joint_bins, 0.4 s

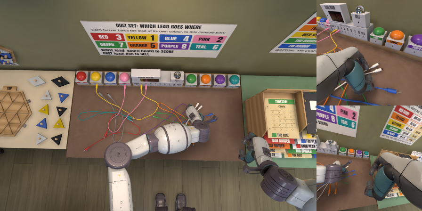R joints 129 70 -99 138 66 -83 97, 563 -241 343, 2 20 -98, 91 -41 -6, 10, tips 24 37 133, 26 80 136, 9 54 92. L joints 95 17 -101 89 36 -75 142, 779 -106 25, 21 -40 -89, -71 -69 15, 11, tips 24 -36 133, 26 -81 136, 8 -54 93. Torso joints 492. Base. Camera 550 147 1236, 22 0 -98, 3 -100 1

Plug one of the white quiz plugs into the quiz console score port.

128 128 128 128 128 128 128 22 128 128 128 128 128 128 128 128 128 122 132 128 130 122 130 131 24 128 128 128 128 128 128 128 128 128 128 128 128 128
